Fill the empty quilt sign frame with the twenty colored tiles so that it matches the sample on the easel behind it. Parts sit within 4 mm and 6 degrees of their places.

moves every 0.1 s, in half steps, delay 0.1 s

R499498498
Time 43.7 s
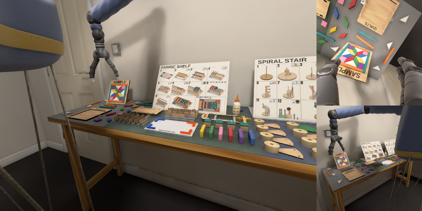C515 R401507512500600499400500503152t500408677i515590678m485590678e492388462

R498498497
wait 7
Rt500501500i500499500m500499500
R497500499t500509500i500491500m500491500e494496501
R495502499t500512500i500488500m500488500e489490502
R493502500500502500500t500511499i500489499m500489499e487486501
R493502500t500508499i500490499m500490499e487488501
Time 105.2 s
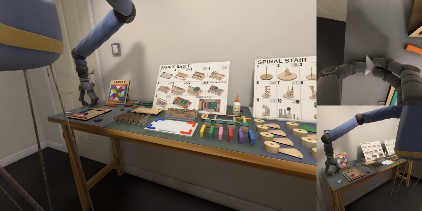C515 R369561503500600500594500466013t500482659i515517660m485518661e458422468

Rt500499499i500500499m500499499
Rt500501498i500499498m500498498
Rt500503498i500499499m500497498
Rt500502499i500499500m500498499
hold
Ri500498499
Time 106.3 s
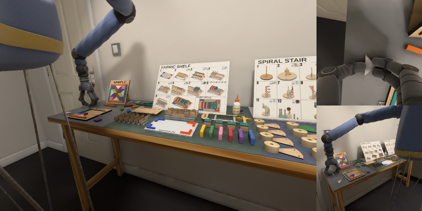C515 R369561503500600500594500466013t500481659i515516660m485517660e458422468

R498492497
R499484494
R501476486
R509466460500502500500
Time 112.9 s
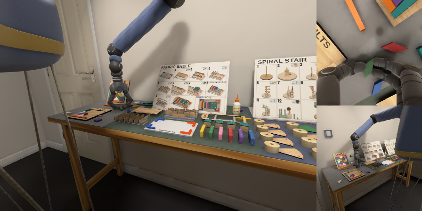C515 R436561473500600500590500544014t500481658i515517660m485517660e522413451

Rt500504498i500496498
Rm500496498
Rt500505498
Ri500496499
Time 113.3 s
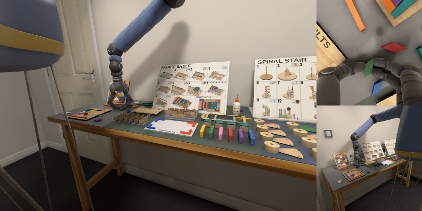C515 R436561473500600500590500544013t500481658i515517660m485517660e522413451

hold
R499496498
R499492498
R496486498
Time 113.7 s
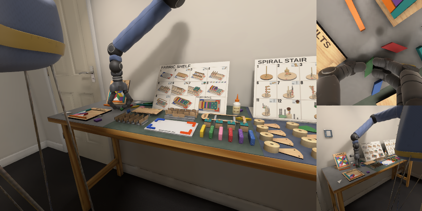C515 R436560473500600500590500544013t500481659i515517660m485517660e522413451

R489476493
R469466483500502500500
R446460471500504500500
R422466457500506500500
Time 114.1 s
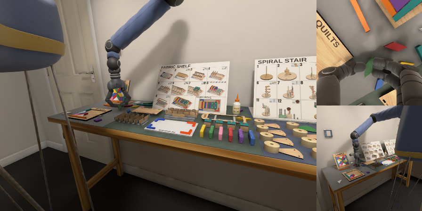C515 R430555470500600500590500543013t500481659i515517660m485517660e520410452

R407476448500506500500
R398488444500508500500e419512536
R395496443499508498500e407518538
R395504443500508500500e406526534
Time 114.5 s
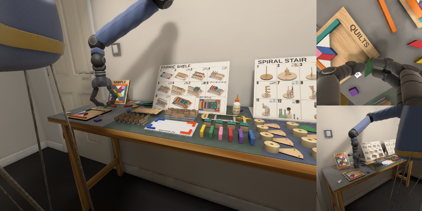C515 R409552459500600500593499538013t500481659i515517660m485517660e503412460

R401510444500506500500e410530529
R420516454500504500500e423528522
R440522465500504500500
R466516481
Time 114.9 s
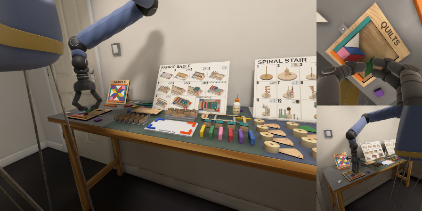C515 R392556449501600500594499534013t500481659i515517660m485517660e485418465

R485506490
R495502496
hold
hold
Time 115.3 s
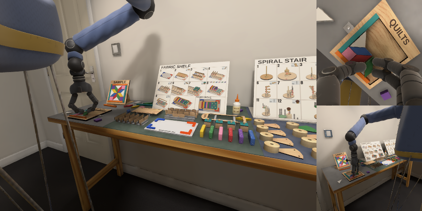C515 R390557448500600500594499534013t500481659i515517660m485517660e483419465

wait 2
R499502498500502500500
R498506497500504500500
R497508495
R495506496
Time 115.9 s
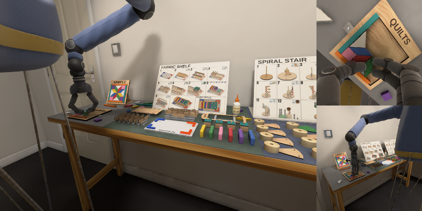C515 R390558448500600500595500532013t500481659i515517660m485517660e483421465

R496504498
R496502498
hold
hold
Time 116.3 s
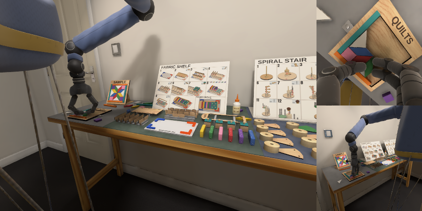C515 R390559448500600500595500532013t500481659i515517660m485517660e483421465

hold
R499498498t500502498i500498499m500498499
R499496498t500500501i500499500m500499500
R499494498t500498500i500502500m500502500
R500490500500502500500t500497500i500503500m500503500
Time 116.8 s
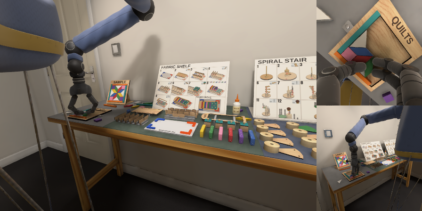C515 R390559448500600500595500532013t500481659i515517660m485517660e483421465

R509478504500508500500t500496500i500505500m500504500
R525466511499518498500t500498500i500503500
R553458527499536498500
R579462540499554498500
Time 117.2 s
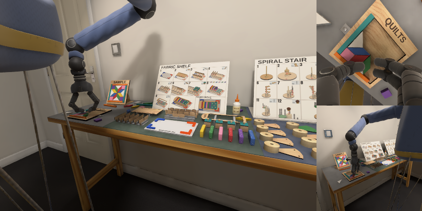C515 R396553451501600500598499518021t500477659i515521660m485521660e490417464

R600474548500566496500
R607488553499572494500e600488465
R608494555499574494500e593494462
R611496556499576494500e591496458
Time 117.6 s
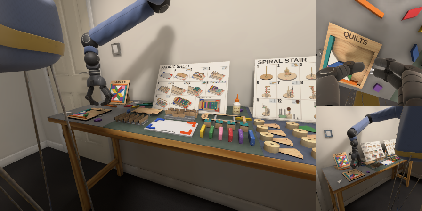C515 R418549462503600498595496468021t500477659i515521660m485521660e511414456

R611498556501576495500e588500456
R608500555503574494500
R607512553502572492500
R598524549502568492500
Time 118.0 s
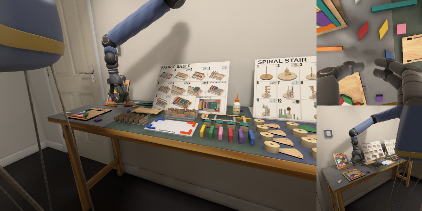C515 R442551474506600496563493423021t500477659i515521660m485521660e528415447

R579534540503554494500
R558538529502538496500
R530528512501520497500
R511512503501508497500
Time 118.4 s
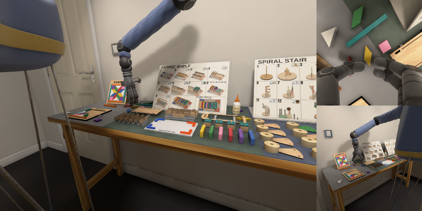C515 R456558481507600494537492407021t500477659i515521660m485521660e534420443

hold
R499498498502500499500
R499498498e500498500
Re500498500
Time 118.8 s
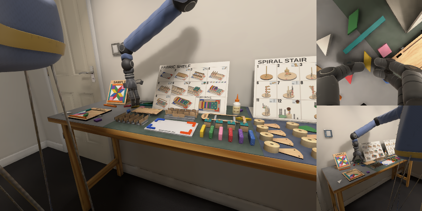C515 R456559481507600494536492407021t500477659i515521660m485521660e534420443

hold
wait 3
R497496499
hold
hold
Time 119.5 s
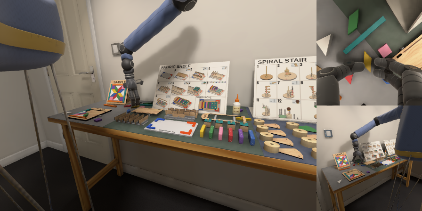C515 R456559481508600495536492407021t500477659i515521660m485521660e533420443

R496496498
hold
hold
R498502501
R498508504500502500500
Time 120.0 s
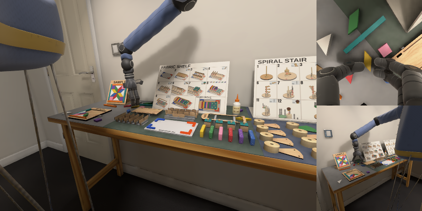C515 R456559481508600495536492407021t500477659i515521660m485521660e533420443

R497512502
R496510500
R497506499
hold
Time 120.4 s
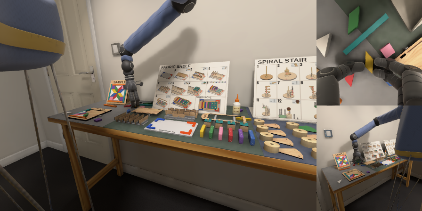C515 R455561482507600494535492407021t500478659i515521660m485521660e532421444

hold
Rt500506500i500495500m500495500
hold
Rt500505500i500495500m500495500
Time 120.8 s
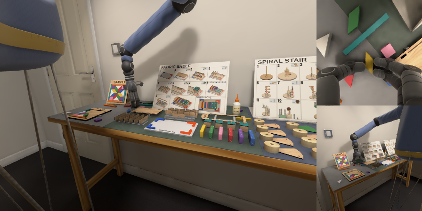C515 R455562482507600495535492407014t500481659i515518661m485518660e532422444

Rt500500499i500499499m500499499
Rt500502498i500498498m500498498
Ri500497498
Rm500498499
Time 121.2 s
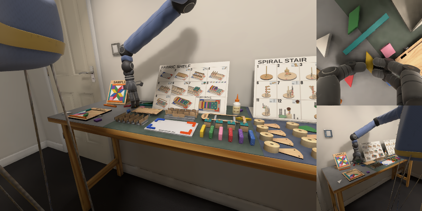C515 R455561482507600494535492407014t500481659i515518660m485518660e532422444

Rt500503498
Ri500497499m500497499
Rt500504498
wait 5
R499496498
R499492498
R494482497502504499500t500505498i500496499m500496499
R483470494502510499500
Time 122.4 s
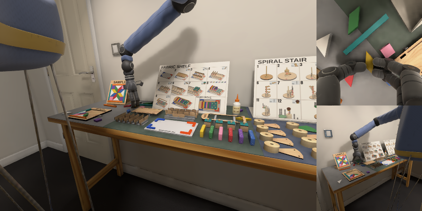C515 R455560482507600495534493406013t500481659i515518660m485518660e533421444

R458456487501524502500
R431448480501542502500e477492516
R402456474503560501500e456504528
R382472469503572501500e441520534
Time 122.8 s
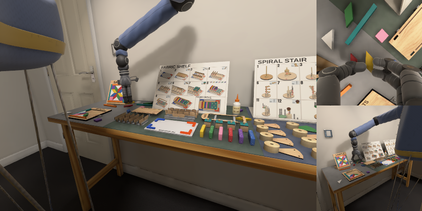C515 R442551478505600495506494400013t500482659i515517661m485517660e528419447

R376486466501578502500e438532533
R376494466499578503500e431540533
R376498466499578503500e432540530
R376498466499578503500
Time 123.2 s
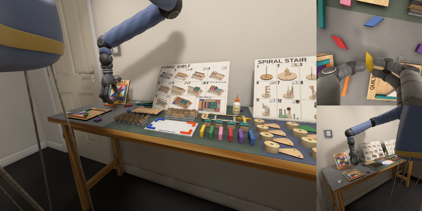C515 R416550472501600493451495413013t500482659i515517661m485517660e513426454

R374506467498580501500e418540529
R377516467497578502500e410520532
R396524472498566501500e424520524
R420530477498550501500e444536512
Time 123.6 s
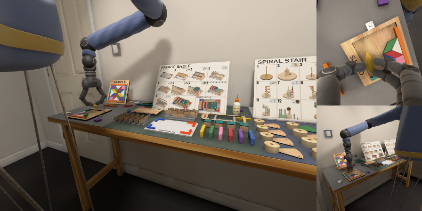C515 R390553465497600492413493451013t500482659i515517661m485517660e494432461

R452528484499532503500e473536502
R480516493499514503500
hold
hold
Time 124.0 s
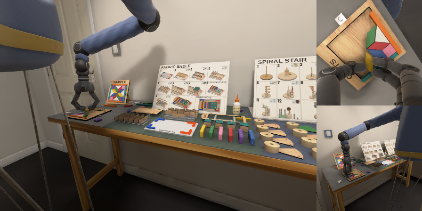C515 R384557463495600492407492465013t500482659i515517661m485517660e490436461

R496498498
R496498498
hold
hold
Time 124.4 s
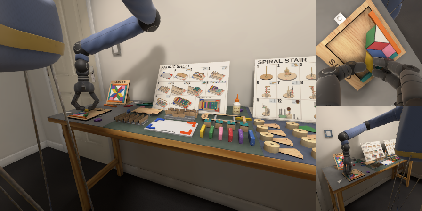C515 R384557463495600492407492465013t500482659i515517661m485517660e490437461

R502500496500504500500
R504502495
R502504496500504500500
R498506497
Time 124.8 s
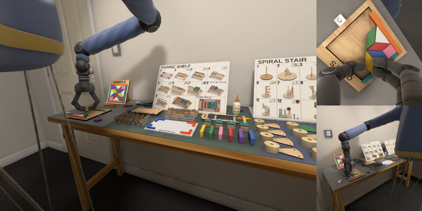C515 R385558463494600492406492467013t500482659i515517661m485517660e491437461

R495506496
R494502497
hold
R497500499
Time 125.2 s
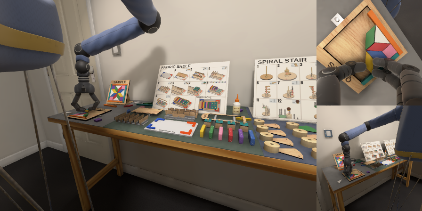C515 R384559463494600492406492467013t500481659i515517661m485517660e490438461

hold
hold
hold
Rt500503499i500498499m500498500
R499496498t500501500i500499500m500499500
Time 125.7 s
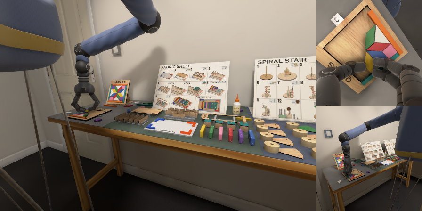C515 R384559463494600492406492467013t500481659i515517661m485517660e490438461

R499494498t500498500i500502500m500502500
R500492496t500497500i500503500m500503500
R505482488502496499500t500494500i500506500m500506500
R515472475502490499500t500491500i500509500m500509500
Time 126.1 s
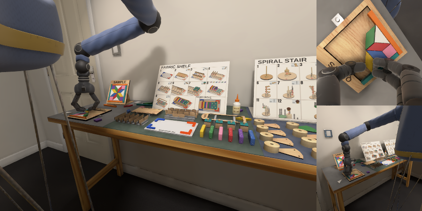C515 R384558462494600492406492467018t500479659i515519661m485519660e491437461

R536468451504480500500e530454499
R555472431506470499500e537434499
R569480416505464497500e544450493
R574492408503460498500e553478483
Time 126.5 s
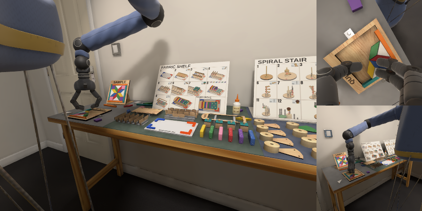C515 R395552449496600496415495448034t500471659i515527661m485527660e498427460

R576502407503460498500
R574510408504460495500
R564522419504466495500
R550532434502472496500
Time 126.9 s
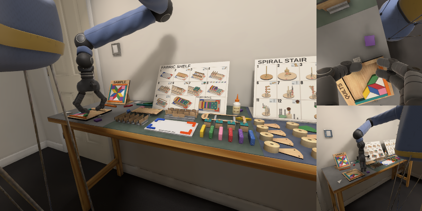C515 R411554431499600499432499426034t500471659i515528661m485527660e509428456

R531534459501482497500
R514528480499492498500
R504518491499498498500
R500508496
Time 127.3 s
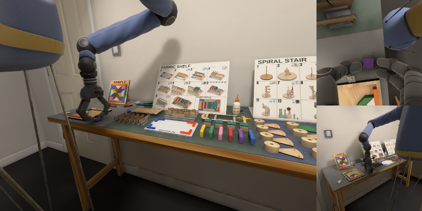C515 R416561425500600499439499421034t500471659i515528661m485527660e511433454

hold
R497498499
hold
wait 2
R500498500500502500500t500508500i500494500m500495500
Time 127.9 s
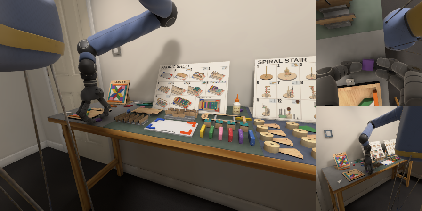C515 R416561425500600499439499421034t500471659i515528661m485527660e511433454

R504498502500504500500
Rt500506499i500494499m500495500
Rt500503499i500494499m500495500
Rt500499499i500498499m500499499
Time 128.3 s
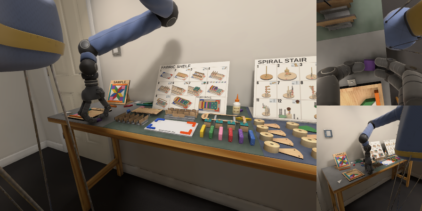C515 R416561426500600499437499422022t500477659i515522661m485522661e512433454

Rt500501498i500498499m500498499
hold
Rt500503498i500498499m500498499
Ri500497499m500497499
R497496499t500504498
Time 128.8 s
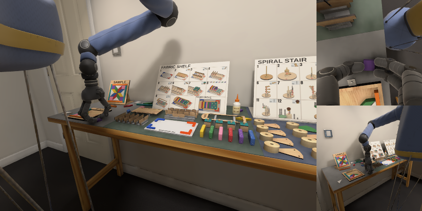C515 R416561426500600499437499422022t500477658i515521660m485522660e512433454

R497494499i500496499e503490501
R496488500t500505498m500496499
R492480502500498500500
R476474514500492500500
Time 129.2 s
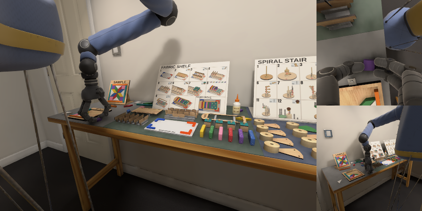C515 R416560426500600499437499422022t500477659i515521660m485522660e511431455

R453472527500484500500
R432478542500478500500
R421488551502474499500
R428498547502478499500e431492524
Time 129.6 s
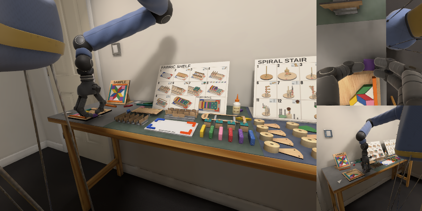C515 R405555433500600499448499415022t500477659i515521660m485522660e499428460

R445506532500482500500
R471506517500490500500
R489504504
hold
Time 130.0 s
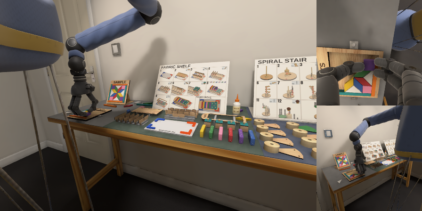C515 R396557440500600499457499410022t500477659i515521661m485521660e492427462

hold
hold
hold
hold
hold
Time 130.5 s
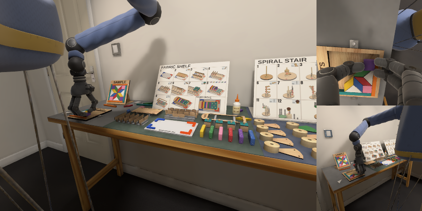C515 R396557439500600499457499410022t500477659i515521661m485521660e492428462

R500502500
R498506501
R497508499
R496506498
R495504499
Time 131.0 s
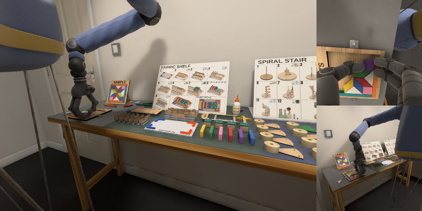C515 R396559440500600499457499410022t500477659i515521661m485521660e491429462

R494500497
R495500496
hold
hold
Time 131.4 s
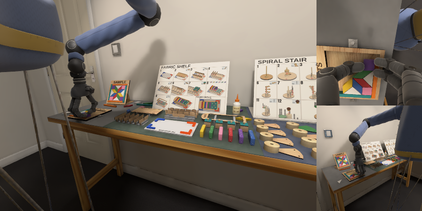C515 R395559440500600499457499410022t500476659i515521660m485521660e491429462

hold
hold
Rt500503499i500498499m500498499
R499496498t500501500i500499500m500499500
R499494498t500498500i500502500m500502500
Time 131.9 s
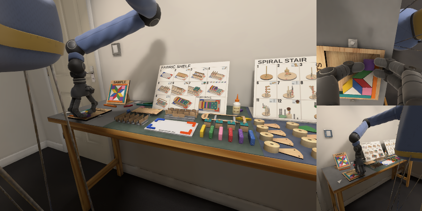C515 R395559440500600499457499410022t500476659i515521660m485521660e491429462

R497490499t500497500i500503500m500503500
R497478499t500495500i500506500m500506500
R501464497t500488501i500513500m500512500
R513456495t500487507i500519512m500519512
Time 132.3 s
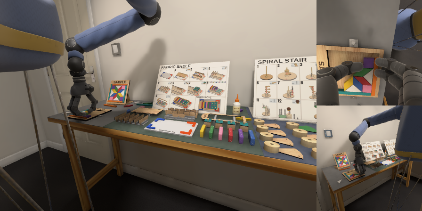C515 R395555440500600499457499410035t500470659i515527660m485527660e492427463

R530456492500502500500t500479517i500521517m500521517
R564464483498502501500t500484515i500513513m500514513e576472476
R594474475497500502500i500507505m500506505e607474461
R615480470494500501500t500495502i500504502m500504502e633480446
